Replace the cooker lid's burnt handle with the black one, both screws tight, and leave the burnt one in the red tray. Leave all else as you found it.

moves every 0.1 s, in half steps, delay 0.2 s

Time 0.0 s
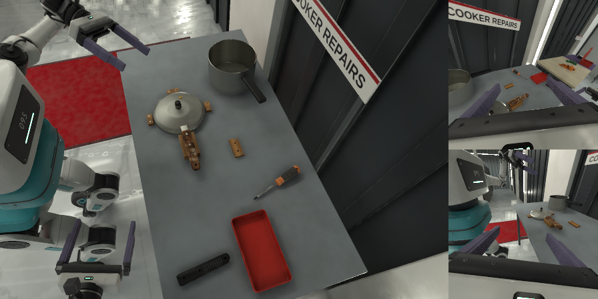C559 R423699307495530595599515501128e357707235 L438655413582537457470463412128e354675495

hold
B504500502
B515500508
B529500516
B543501523
B552501527
B557502530
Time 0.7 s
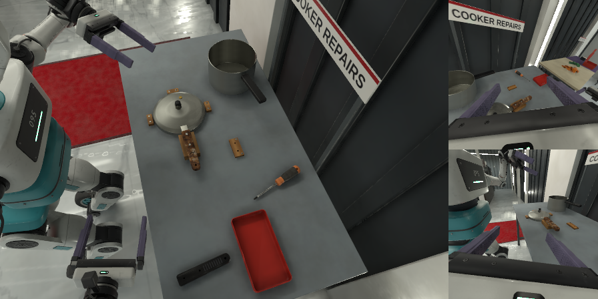C559 R433699311492530595599515504128e366707236 L444654418584537460473463411128e357675496

R501500501 B559502531
L499500501 B556502530
B549501527
B539501521
B526500514
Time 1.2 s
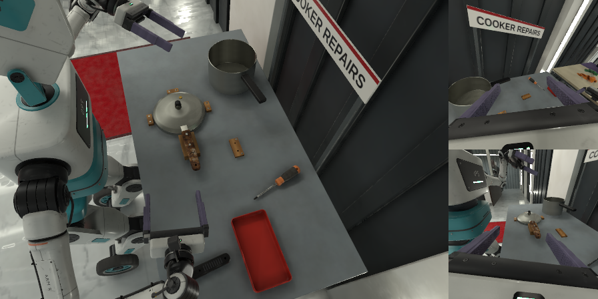C559 R469699329481530594598515515128e410707246 L468655436588537469484462409128e371675504

R497500497 L499500499 B511500507
hold
hold
hold
R501500501
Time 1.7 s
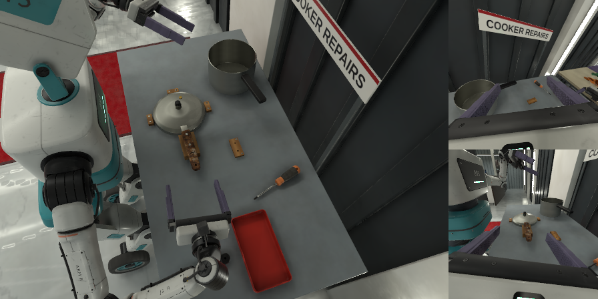C559 R479699334477530593597515519128e428707251 L474655442589537472487463408128e376675507

hold
hold
R524518518492514497496
R551540540483528494481
R573556551477540491500
R593564554473550490467
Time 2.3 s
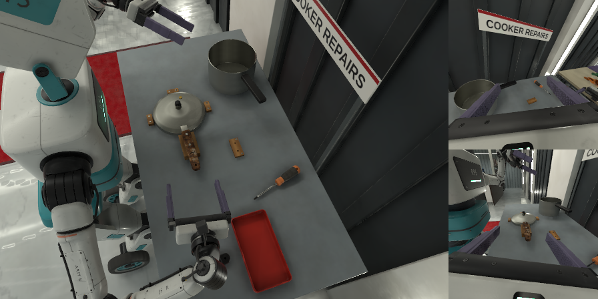C559 R481700336482532593598515514128e427707251 L474655442589537472487463408128e376675507

R609562550475558489500
R620554538480560489485
R623540524484558493500e547484507
R622524512489558494487e555506527
R623512502492560497500e558532547
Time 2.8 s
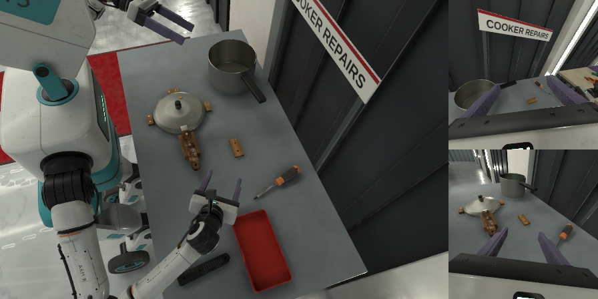C559 R507716349526551582594505467079e432702250 L474655442589537473487463408128e376675507

R622508497494560500500
R607514497497552503500
R585522500497540503500
R557532506497524500500
R534536511
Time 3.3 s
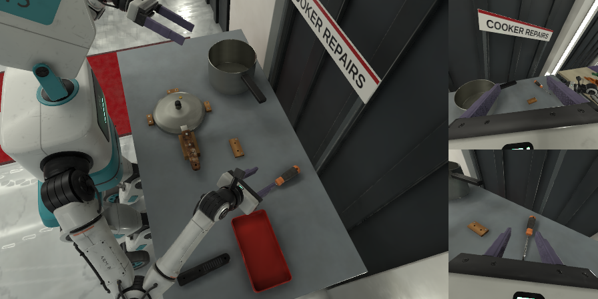C559 R538721351562557554566501424066e448710264 L474655442589537473487463408128e376675507

R517524509
hold
hold
hold
hold
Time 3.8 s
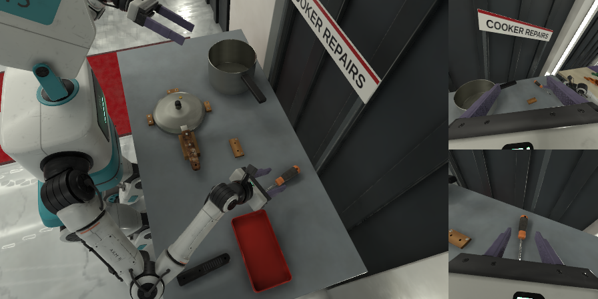C559 R547727353567557547557500418066e451715272 L474655442589537472487463408128e376675507

R517530511501502501497
R531558523501502501480
R532558524
R525544520
R514530511
R506520503
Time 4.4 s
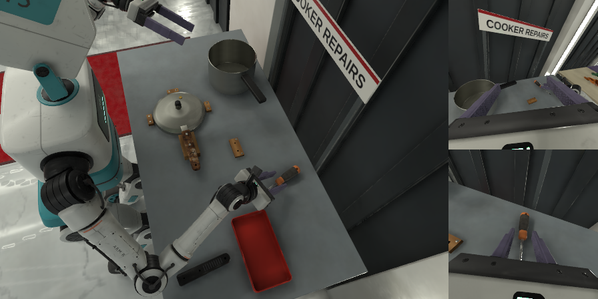C559 R551736356567558547557501418048e453718277 L474655442589537472487463408128e376675507

hold
R499506499
hold
hold
R500500500
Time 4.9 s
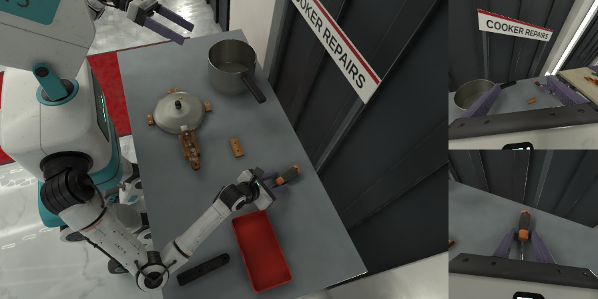C559 R554741358568557547557500418046e453720279 L474655442589537472487463408128e376675507

R500496500500500503460
R500496500499500501460
R501496499500500500460
hold
R499500499
R499500499500500500471
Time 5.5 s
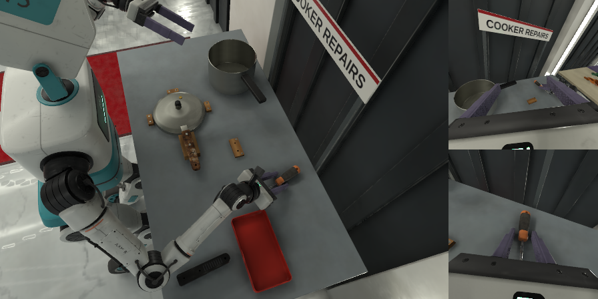C559 R554740358567558547557500418046e453720279 L474655442589537472487463408128e376675507

hold
hold
R500494500
R500484500 L501500499501502499500
R497466503500498500500 L511496489511510492500
R490452504500490497500 L523492477524520484493
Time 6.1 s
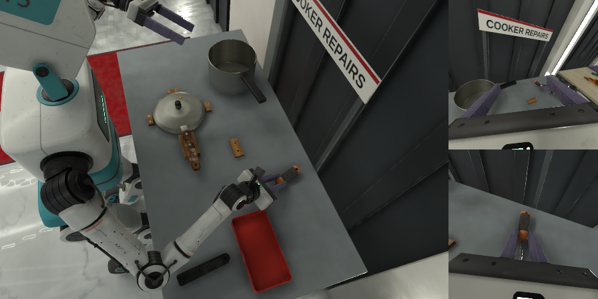C559 R554740358567558547557501418026e453719279 L474655442589537472487463408128e376675507

R469434508501470496500 L533490468533530479500
R448424513501452493500 L533488462540536475483
R429422511504440490500 L526490458541536470500
R418424506507436490500 L518494456538534468491
R407426491509436492500e483466458 L510498456538534468500
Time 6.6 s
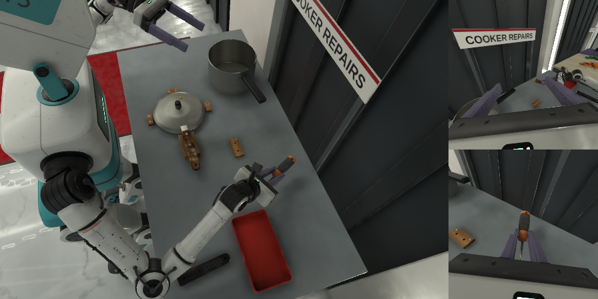C559 R548726359558556559572499431026e455712272 L480653435587531461463489408112e384679506

R400430479510436490500 L501502456538534465490
R394432467514434489500 L497504455537534463500
R388434459518436490500 L493508453537534463491
R390436455520440492500 L492512449537534463500
R397440456518444493500e494504497 L492518446537534463491
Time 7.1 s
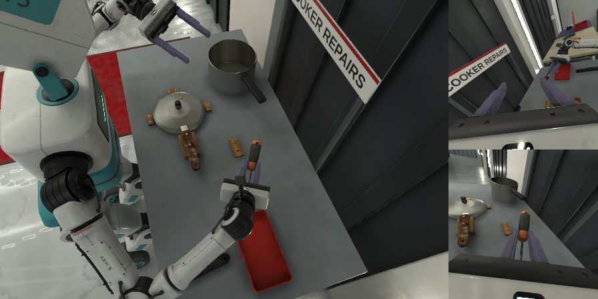C559 R522706356518546587598493483026e450703260 L482653423580522443440536429093e389685504

R418452463516456493500 L496524439535534462500
R442466476513468496500 L500530432535536462491
R469482486507482499500 L504536425535536462500
L509540418535534462496
L513546414534534460500
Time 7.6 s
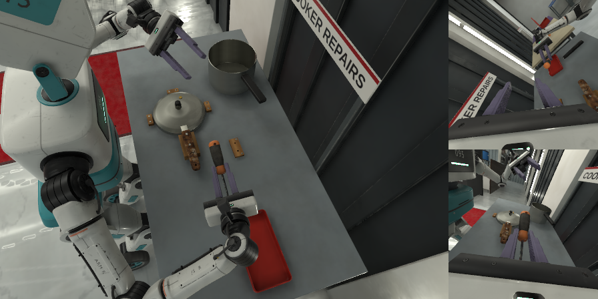C559 R498692345480532593596486525026e448703258 L481658407565518426443576468066e397693499

L516550411534534460500
L519554411534534460500
L521558411534534463500
L521558417531532466500
L519554428528528469500
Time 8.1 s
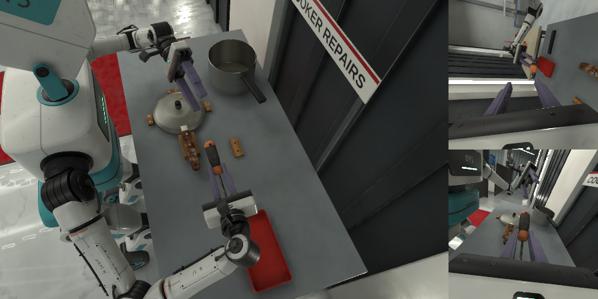C559 R497692345478531592595485528026e448703258 L485671383546524414472595512062e415699487

R499500501 L516540448521522476500
L511526466514514483500
L506514483507506490500
hold
hold
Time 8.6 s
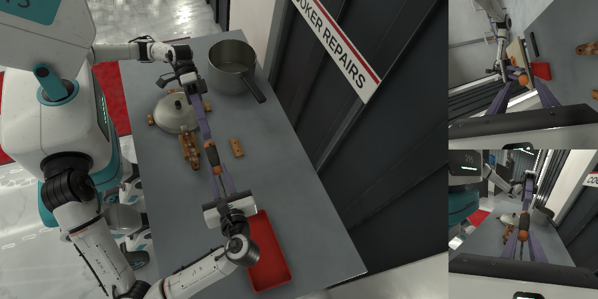C559 R497692345478531592595485528026e448703258 L490684365532534411503593537062e428700475

hold
hold
L509510477499500501500
L516518453499502501496
L520522441
L521522442500500500486
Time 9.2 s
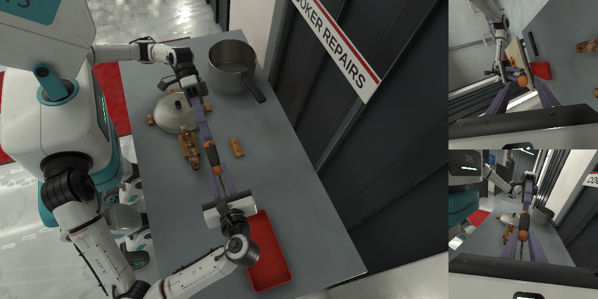C559 R497692345478531592595485528026e448703258 L491685363532534411504593537062e429700473

L517518452
L511512466
L506506483
L501502496
hold
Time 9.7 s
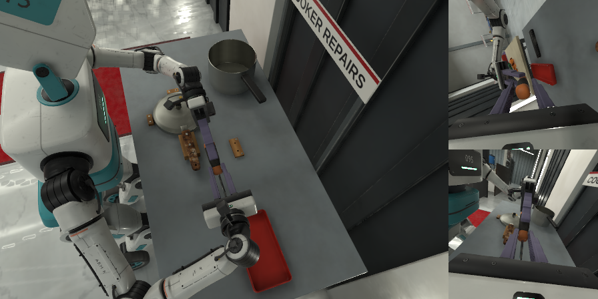C559 R497692345478531592595485528026e448703258 L495690350530534411504593537048e435702463

L500500500500500500460
L500500500500500500460
L500500500500500500460
hold
L500500500500500500460
L500500500500500500490
L500500500500500500490
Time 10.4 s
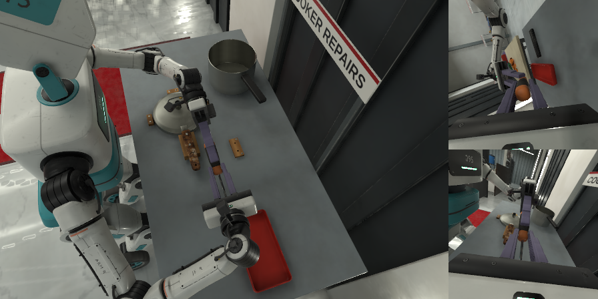C559 R497692345478531592595485528026e448703258 L496690348531534411504593537029e435702462

L500500500500500500490
hold
hold
hold
hold
hold
R500500500500500500534
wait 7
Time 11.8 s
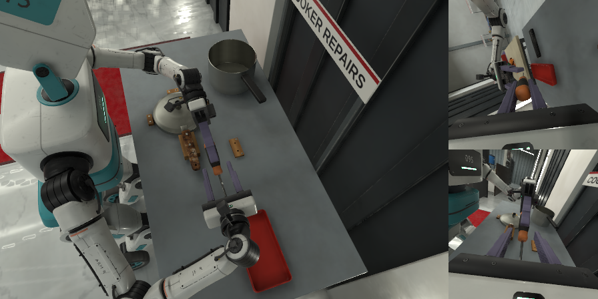C559 R497692345478531592595485528060e448703258 L496691348531534411504593537029e435702462

R501498493
R503494483
R507490470
R511484455
R513482448
R511484452
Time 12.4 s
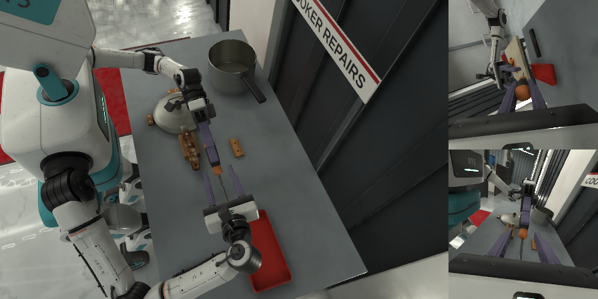C559 R498690340478531592595485528060e448701257 L496691348531534411504593537029e435702462

R509490466
R503496486
hold
hold
hold
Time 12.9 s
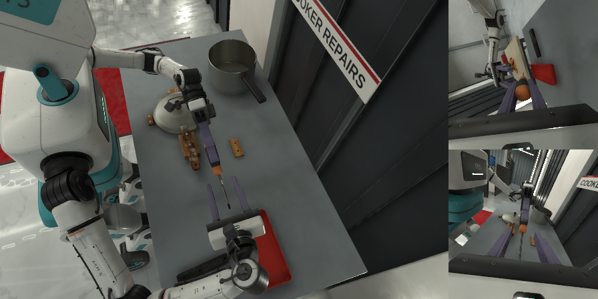C559 R500687331478531593595485528060e448698255 L496691348531534411504593537029e435702462

R475482491499494493500 L514514520513498496500
R448460482497488486500 L530528544527496493500
R422446476494484477500 L545540571540494489500
R404444474494482472497 L558550589551494483500
R391460481493486470500 L563548601555494482500
R387482494490490473500 L565544605557492483500
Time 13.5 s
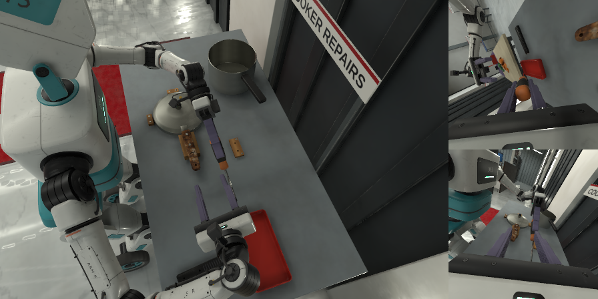C559 R490680328475536590591476535060e445695252 L502696357535548420507584553029e436695466

R401506511490496479500 L562536608557494483500
R426528528489500486500 L555526606557498483500
R462552549487506499500 L538512595557506486500
R491570568489508511500 L517498576555514493500
R518580578489510520500 L486484545548524500500
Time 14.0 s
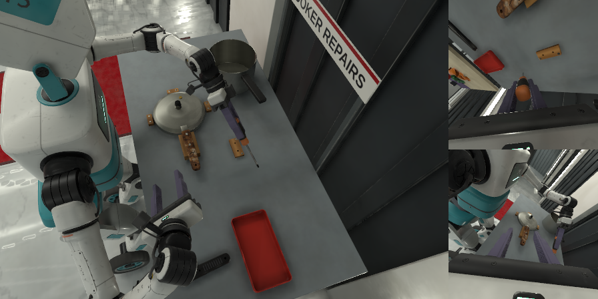C559 R464677328480550584581460543057e436703252 L518707386548575455515543589029e439680470

R538582581487512524497 L458472514540532509500
R549582581489514525500 L426462483530538518500
R554580579490516527500e545488514 L405456462524544527500
R549572572490514524500e551508531 L398452455521546530500e520456452
R542560562491512520500 L401452460521546530500e521452442
